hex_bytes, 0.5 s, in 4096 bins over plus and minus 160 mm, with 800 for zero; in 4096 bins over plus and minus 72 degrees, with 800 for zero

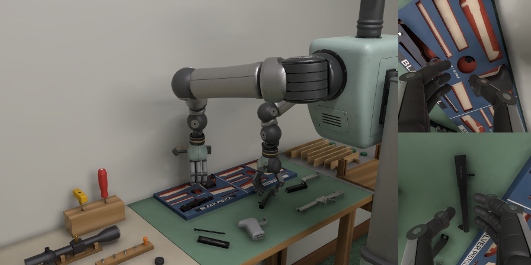R 264 701 1385, 1 100 0, -91 0 42, 30, tips 0 -25 145, 23 22 146, 0 23 146, -23 23 146. L -10 661 1416, 0 100 2, -13 -2 99, 30, tips 0 17 145, 23 -31 146, 0 -31 146, -23 -30 146. Base. Camera 739, 0 32 95, 100 0 0

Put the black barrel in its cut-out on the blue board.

801801891800800800C2E800800800800800800800800800800800800800800800800800800C30800800800800800800800800800800800800800800800
